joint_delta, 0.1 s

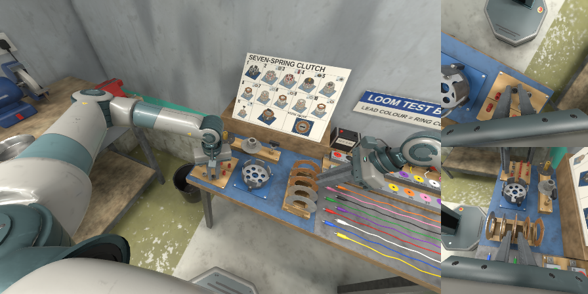R joints 82 57 -92 114 -82 57 -33, 549 -187 117, 4 50 -87, 100 -9 0, 18. L joints 76 44 -96 121 -107 82 -69, 490 193 21, 0 0 -100, -52 85 0, 19. Torso joints 716. Base. Camera 130 27 632, 63 24 -74, 35 -94 0

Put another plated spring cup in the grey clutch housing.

L524502514513530519503490 B500500500
